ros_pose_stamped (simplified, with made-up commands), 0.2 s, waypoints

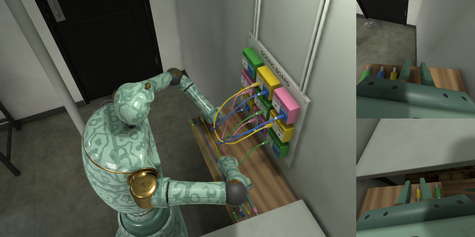R 473 -285 77, 17 -76 -63, -98 -17 -6, 24. L 513 349 47, 12 77 -63, 99 -12 4, 24. Camera 156 -826 1423, 9 65 -76, 96 -27 -11
right_pose: {position: {x: 0.4735, y: -0.2848, z: 0.0772}, orientation: {x: 0.682, y: -0.590, z: 0.346, w: 0.258}}
right_gripper: {position: 0.0242}
left_pose: {position: {x: 0.5127, y: 0.3488, z: 0.0473}, orientation: {x: -0.669, y: -0.606, z: -0.336, w: 0.272}}
left_gripper: {position: 0.0244}

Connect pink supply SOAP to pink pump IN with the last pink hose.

right_pose: {position: {x: 0.5133, y: -0.2724, z: 0.0455}, orientation: {x: 0.643, y: -0.627, z: 0.311, w: 0.310}}
left_pose: {position: {x: 0.4951, y: 0.3165, z: 0.0463}, orientation: {x: -0.626, y: -0.640, z: -0.309, w: 0.321}}
